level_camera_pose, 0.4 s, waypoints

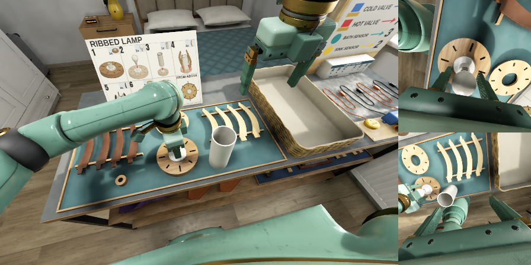R 155 211 279, -1 100 1, 97 0 23, 110. L -79 436 249, 0 100 1, -33 0 94, 58. Base. Camera 523, 0 82 58, 100 0 0
R539553320499600501597500523110 L480609312500600501467500594058 B500500500

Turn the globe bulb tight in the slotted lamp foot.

L480609312500600501440500580058
